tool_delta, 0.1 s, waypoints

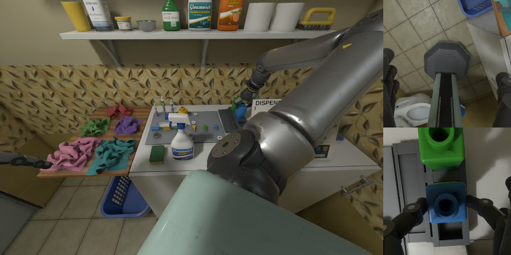R 312 436 666, 0 94 34, 100 -1 4, 44, tips 0 -32 145, 23 80 145, 0 29 146, -23 78 145. L -392 273 102, 0 100 0, 49 0 87, 126, tips 0 76 145, 23 -74 147, 0 -74 147, -23 -74 147. Base. Head -61 42. Camera 1405, 0 68 74, 100 0 0

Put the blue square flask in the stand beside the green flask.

R498500507500500501486t500516496i500500500m500475493r500500500 L499501500500500500500 B500500500 E503499
